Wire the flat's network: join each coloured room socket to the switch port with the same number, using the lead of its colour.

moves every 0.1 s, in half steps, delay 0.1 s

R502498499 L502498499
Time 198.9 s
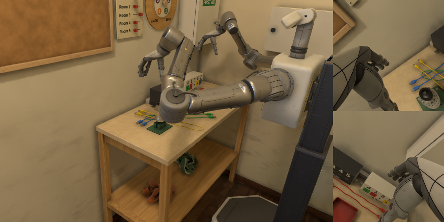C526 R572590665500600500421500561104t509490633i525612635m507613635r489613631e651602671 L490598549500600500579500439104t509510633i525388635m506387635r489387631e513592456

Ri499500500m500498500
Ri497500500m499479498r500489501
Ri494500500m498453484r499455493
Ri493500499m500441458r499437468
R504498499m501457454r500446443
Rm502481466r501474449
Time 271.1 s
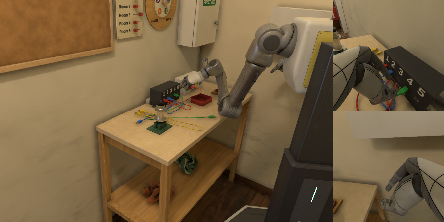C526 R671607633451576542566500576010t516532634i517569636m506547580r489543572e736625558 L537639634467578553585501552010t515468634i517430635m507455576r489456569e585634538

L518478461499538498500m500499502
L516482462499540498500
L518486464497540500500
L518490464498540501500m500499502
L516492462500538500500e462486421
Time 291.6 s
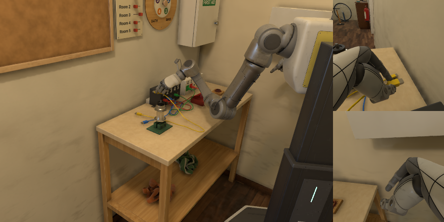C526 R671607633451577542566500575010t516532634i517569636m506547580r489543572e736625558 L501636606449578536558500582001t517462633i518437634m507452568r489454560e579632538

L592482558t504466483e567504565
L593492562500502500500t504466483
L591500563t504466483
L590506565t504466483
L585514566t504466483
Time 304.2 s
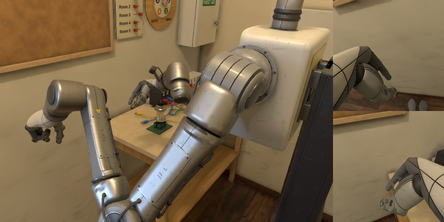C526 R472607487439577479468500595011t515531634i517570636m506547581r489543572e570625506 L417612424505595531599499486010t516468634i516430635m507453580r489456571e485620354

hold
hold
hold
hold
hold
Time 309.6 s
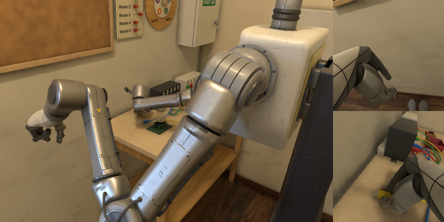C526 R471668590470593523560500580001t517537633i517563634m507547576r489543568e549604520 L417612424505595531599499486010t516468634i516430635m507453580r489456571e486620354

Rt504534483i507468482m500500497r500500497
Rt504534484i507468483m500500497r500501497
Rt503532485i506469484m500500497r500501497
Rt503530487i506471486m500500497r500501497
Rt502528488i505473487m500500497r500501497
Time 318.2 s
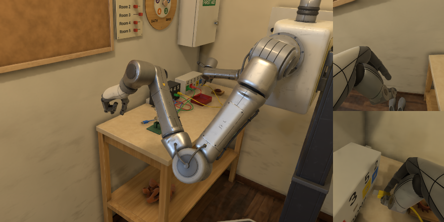C526 R578657701470593522559500580001t517538633i518562635m507548568r489547560e635604601 L458612477505595531599500487010t516468634i516430635m507453580r489456571e527620407

Rt502531486
R500498497t502531486
Rt502531486
R499498498500502500500t502531486
R497496500498510497500t502531486
R493494500496518495500t502531486
R490494503497522492500t502531486
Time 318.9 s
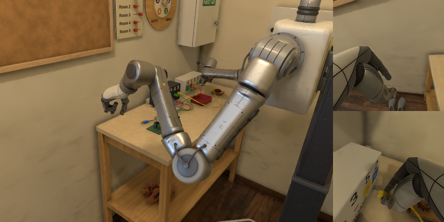C526 R577657701472593523563500578001t517538633i518562635m507548568r489547560e631602601 L458612477505595531599500487010t516468634i516430635m507453580r489456571e527620407

R485494507497522492500t502531486
R485494507496514495500t502531486
R491494504499506498500t502531486
R495498504t502531486
R495498504t502531486
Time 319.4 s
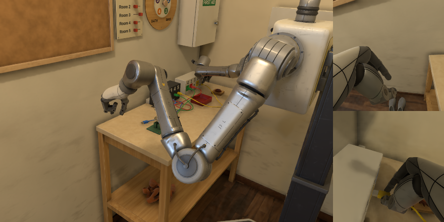C526 R574657703478595524572499569001t517538633i518562635m507548568r489547560e619597602 L458612477505595531599499487010t516468634i516430635m507453580r489456571e527620407

R497496502t502531486
Rt502531486
Rt502531486
Rt502531486
R500498500t502531486
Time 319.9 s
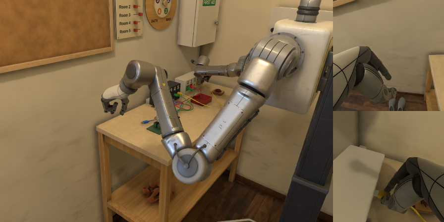C526 R573657704478595524572499569001t517538633i518562635m507548568r489547560e617596602 L458612477505595531599500486010t516468634i516430635m507453580r489456571e527620407

R497500502t502531486
R494500505t502531486
R490500507t502531486
R489498509t502531486
R486498508t502531486
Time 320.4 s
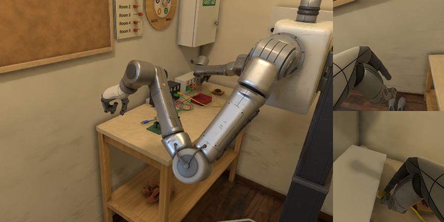C526 R573657705479595523572499569002t516538634i518562635m507548568r489547560e613593602 L458612477505595531599500486010t516468634i516430635m507453580r489456571e527620407

R483500508t502531486
R479504506500500500500t504533486e438458495
R483502508t504533485e434454493
R489496509501500502500t504533485i506468484e447466493
Rt504533485
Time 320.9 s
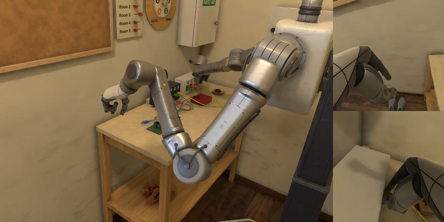C526 R571658706479595523572499569002t516537634i517562635m507548568r489547560e601585601 L458612476505595531599500486010t516468634i516430635m507453580r489456571e527620407

Rt504534485
Rt504534485i506469484
Rt504532486i506471485
R493498498501500502500t502525490i504478490m500501499e511508504
R499498496500500500500t502520493i503482493e533518507
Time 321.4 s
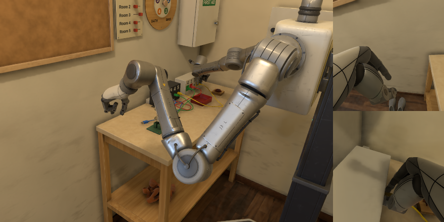C526 R571658706480595523572499569002t516537634i518562635m507548568r489547560e601585601 L458612477505595531599500487010t516468634i516430635m507453580r489456571e527620407

R504498495t501516495i502485495e536522508
R505498496t501514496i501487495e524514505
R505498494t501513496i502489496e514510502
R505498494t501511497i502491497e511508501
R505498494t500504499i500496499
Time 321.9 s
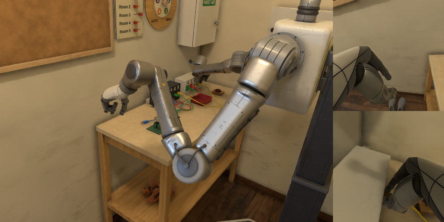C526 R571658706479595523572499569003t516537634i518563635m507549567r489547560e609590603 L458612477505595531599499487010t516468634i516430635m507453580r489456571e527620407

Rt500499500i500499500
Ri499500500
R505498494t500499500
Ri500501500
Rt500498500i500502500
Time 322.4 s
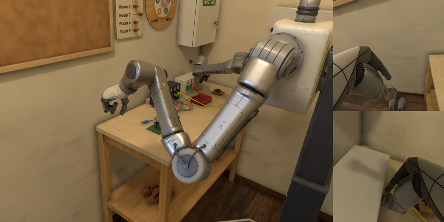C526 R571658706479595523572499569006t516534634i517564636m507549567r489547560e611591603 L458612477505595531599500487010t516468634i516430635m507453580r489456571e527620407

Rt500496499i500504499
hold
Rt500499500m500500502r500498504
Ri499502501m500498507r500499505
Rm500499505r500499506
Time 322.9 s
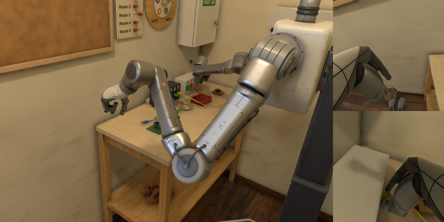C526 R571658706479595523572499569011t515531634i517569635m507548569r489546563e611591603 L458612477505595531599500487010t516468634i516430635m507453580r489456571e527620407

Rm500499508r500499506
Rr500499505
Rm500501504r500498504
Rm500500502r500499503
Rm500500502
R504496495
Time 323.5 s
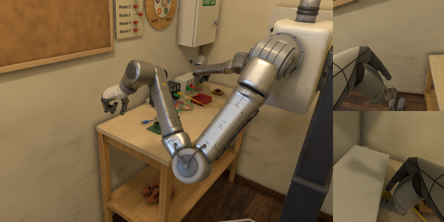C526 R571658706479595523572499569011t515532634i516569636m507547578r489544571e611591603 L458612477505595531599500487010t516468634i516430635m507453580r489456571e527620407

R505496494m500500502
Rm500500502
R506496495
hold
hold
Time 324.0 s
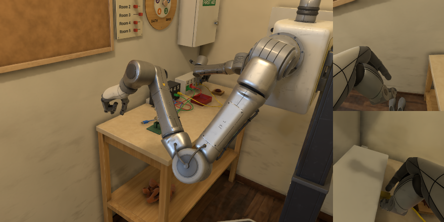C526 R572658706479595523572499569010t515532634i516569636m507547580r489544571e613592603 L458612477505595531599500487010t516468634i516430635m507453580r489456571e527620407

R505486484501492502500t500498500i500502499
R507474467502482503500
R504468446504472505500t500498500i500503500
R491468432503464508500
R475474421503462508500
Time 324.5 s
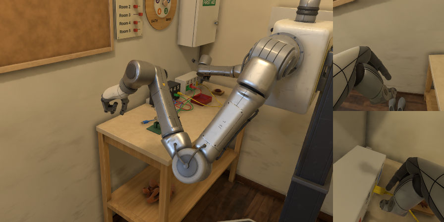C526 R572652696473594521559499581014t515530634i516572635m507547580r489544571e634602602 L458611477505595531599500486010t516468634i516430635m507453580r489456571e527620407

R463482415503460508500
R453488412503460508500e555526480
R449492411502460509500e545520483
R445494409502462509500e533518484
R441496407502462509500e525518483
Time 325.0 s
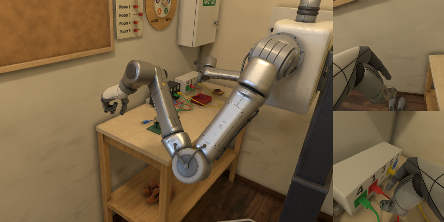C526 R560649674462591513529499596014t515530634i516572635m507547580r489544571e648609597 L458612477505595531599499486010t516468634i516430635m507453580r489456571e527620407

R439496408500462510500e515516483
R438498409500462510500e509512486
R436500410499462508500e502512486
R436504410499464508500e494512489
R435504411499464508500e490510490
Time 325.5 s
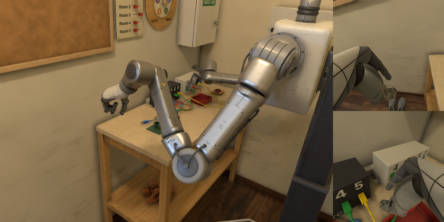C526 R543650651453588499498499600014t515530634i516572635m507547580r489544571e651612594 L458612477505595531599500487010t516468634i516430635m507453580r489456571e527620407

R436502413499466508500e487508493
R433502413497464510500e481506495
R433504413496466508500e476504495
R434504414496466508500
R434504414496466508500
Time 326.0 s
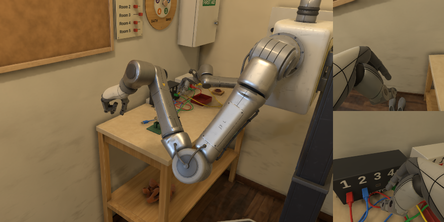C526 R526651628450585484468500595014t515530634i516572635m507547580r489544571e646614592 L458612477505595531599500487010t516468634i516430635m507453580r489456571e527620407

R434504414496464508500
R434504414496464508500e460494503
R436506416496464508500e458490507
R434506417495464506500
R434506417495464506500
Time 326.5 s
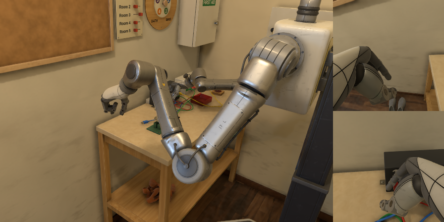C526 R509653606453581465440500580014t515530634i516572635m507547580r489544571e636613592 L458612477505595531599500487010t516468634i516430635m507453580r489456571e527620407

R433506415495462506500
R436508416495462506500
R436510420492462506500
R440512425491462504500e423452518
R446512433492464503500e419442522
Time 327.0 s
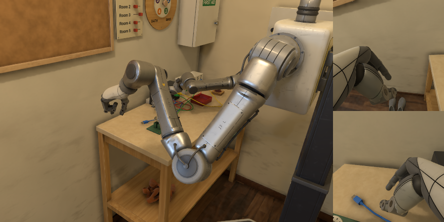C526 R492656584464577447417500556014t515530634i516572635m507547580r489544571e620607594 L458612477505595531599500487010t516468634i516430635m507453580r489456571e527620407

R461510452495470504500
R477510470495476504500
R490504487497486502500
hold
hold
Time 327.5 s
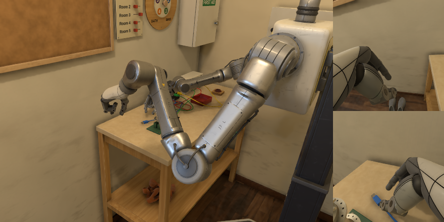C526 R486658576473574439409500541014t515530634i516572635m507547580r489544571e609597597 L458612477505595531599499487010t516468634i516430635m507453580r489456571e527620407

hold
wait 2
R503500500
R504500502
hold
hold
